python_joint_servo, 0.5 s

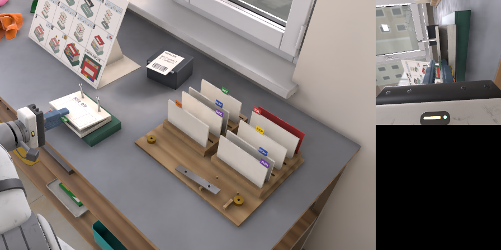R joints -67 60 112 -102 79 83, 456 378 69, 97 -17 -16, -16 3 -99, 13. Torso joints 480. Camera -30 -309 826, 62 36 -70, 56 -83 6
arm.servo_j([-1.164, 1.048, 1.960, -1.784, 1.381, 1.440])
arm.gripper.move(0.013)
torso.move(0.480)

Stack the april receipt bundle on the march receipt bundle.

arm.servo_j([-1.211, 0.977, 2.021, -1.708, 1.332, 1.411])
arm.gripper.move(0.016)
